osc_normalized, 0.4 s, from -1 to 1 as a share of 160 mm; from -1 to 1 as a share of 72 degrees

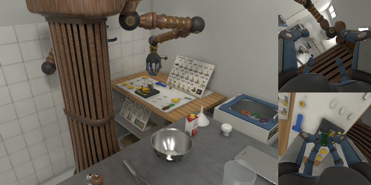R 500 -191 1058, 1 0 -100, -80 60 -1, 22, tips 0 -24 178, 18 6 178, 4 18 177, -25 -6 178. L 258 93 1388, -25 -92 30, 38 19 90, 138, tips 0 79 179, 78 0 179, 0 -79 179, -78 0 179. Base. Camera -1034 -995 1714, 76 48 -44, 52 -85 -2

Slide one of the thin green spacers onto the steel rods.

[-0.248, 0.239, 0.106, 0.002, -0.005, -0.290, 0.92, 0.000, 0.000, 0.000, 0.000, 0.000, 0.000, 0.000, 0.000, 0.000, 0.000, 0.000, 0.000, 0.000, 0.003, 0.000, 0.000, 0.000, 0.000, -0.41, 0.000, 0.000, 0.000, 0.000, 0.000, 0.000, 0.000, 0.000, 0.000, 0.000, 0.000, 0.000, 0.000, 0.000, 0.000]
